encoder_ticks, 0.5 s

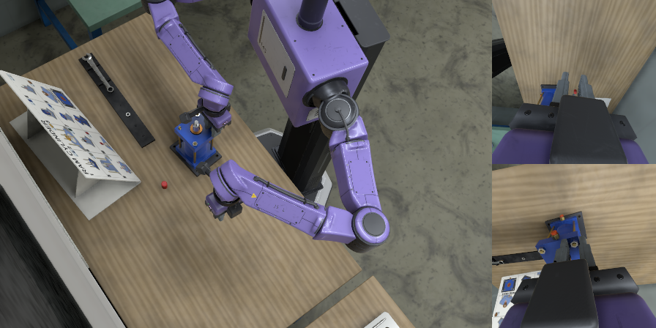R joints 84 14 88 115 -62 -108 -59, 319 46 174, 0 0 -100, -26 96 0, 22. L joints 71 81 118 125 -44 -124 -173, 402 320 261, 0 0 -100, 98 17 0, 22. Torso joints 827. Base. Camera 667 755 1688, -24 -34 -91, -91 40 9
3005,2207,3047,3359,1343,815,1376,22,2860,2964,3391,3473,1547,640,82,22,827,0,0,2048

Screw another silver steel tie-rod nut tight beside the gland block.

2904,2205,3121,3358,1340,691,734,22,2862,2964,3391,3472,1549,638,84,22,826,0,0,2048
